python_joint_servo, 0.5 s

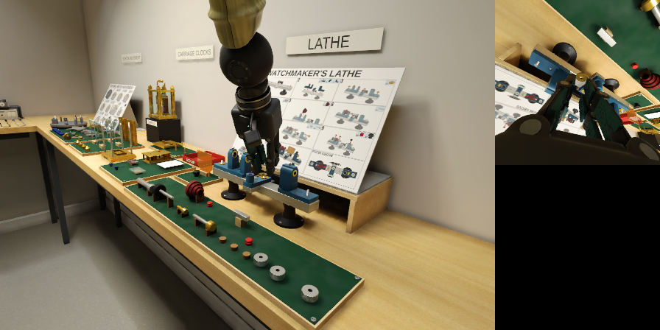R joints 143 6 7 115 -113 -1 96, 779 -163 138, 48 15 -87, -29 96 1, 18. Torso joints 689. Base. Camera 312 -523 305, 72 63 -29, 67 -74 3
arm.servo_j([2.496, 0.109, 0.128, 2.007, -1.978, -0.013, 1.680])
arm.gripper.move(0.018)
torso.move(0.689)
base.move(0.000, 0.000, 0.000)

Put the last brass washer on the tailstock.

arm.servo_j([2.482, -0.029, -0.087, 1.885, -1.975, 0.211, 1.803])
arm.gripper.move(0.016)
